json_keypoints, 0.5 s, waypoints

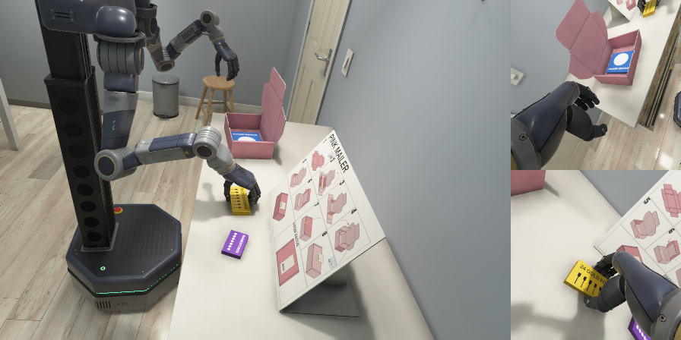R 423 -379 19, 0 0 -100, 100 4 0, 50, tips 15 15 124, 21 80 125, 4 80 125, -13 79 122, -27 76 110. L 418 265 182, 0 0 -100, -71 71 0, 44, tips 15 -17 125, 21 -76 126, 4 -76 125, -13 -77 121, -27 -79 110. Base. Camera 249 -1131 660, 22 80 -56, 97 -17 15
{"right": {"points": [423.8, -379.7, 138.8, 388.3, -380.6, 18.9, 458.3, -378.1, 18.6], "thumb": [15.2, 14.6, 124.3], "index": [21.2, 79.8, 125.1], "middle": [3.7, 79.6, 125.4], "ring": [-12.7, 79.3, 121.5], "little": [-27.5, 76.1, 109.6]}, "left": {"points": [418.5, 265.1, 302.3, 395.9, 287.8, 182.4, 441.0, 242.7, 182.3], "thumb": [14.9, -17.1, 124.6], "index": [20.8, -76.0, 125.6], "middle": [4.3, -75.8, 125.4], "ring": [-12.8, -76.7, 121.3], "little": [-27.3, -78.8, 109.5]}, "base": [0.0, 0.0, 0.000]}

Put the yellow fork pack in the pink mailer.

{"right": {"points": [423.2, -382.4, 226.1, 395.5, -383.1, 106.1, 450.6, -381.1, 106.0], "thumb": [15.0, 36.9, 120.3], "index": [21.1, 68.3, 123.5], "middle": [3.8, 71.8, 124.1], "ring": [-12.0, 75.8, 120.8], "little": [-27.4, 75.9, 109.6]}, "left": {"points": [418.6, 265.1, 302.3, 395.9, 288.0, 182.4, 441.2, 242.6, 182.3], "thumb": [15.1, -16.8, 124.3], "index": [20.1, -75.7, 125.3], "middle": [4.3, -76.0, 125.4], "ring": [-12.7, -76.4, 121.4], "little": [-27.3, -78.9, 109.5]}, "base": [0.0, -0.1, 0.000]}
